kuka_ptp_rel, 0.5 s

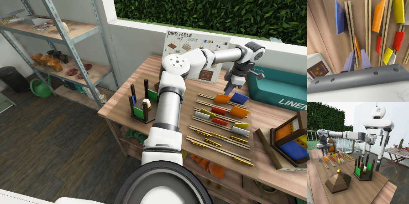R joints -7 102 96 70 77 89 33, 793 -292 113, 0 0 -100, -100 9 0, 20. Torso joints 638. Base. Camera 247 14 576, 65 12 -75, 18 -98 0

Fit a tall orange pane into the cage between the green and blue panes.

PTP_REL {A1 -0.06, A2 -1.10, A3 0.80, A4 0.65, A5 0.77, A6 -1.26, A7 -0.44}
